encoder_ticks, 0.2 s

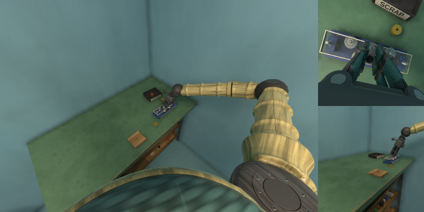R joints 77 62 79 99 69 44 24, 791 -364 78, 39 17 -90, 39 -92 0, 17. Torso joints 846. Base. Camera 124 -31 845, 63 -26 -73, -37 -93 0
2918,2749,2942,3177,2831,2553,2317,17,846,0,0,2048

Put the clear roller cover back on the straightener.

2918,2750,2941,3178,2831,2552,2317,33,847,0,0,2048
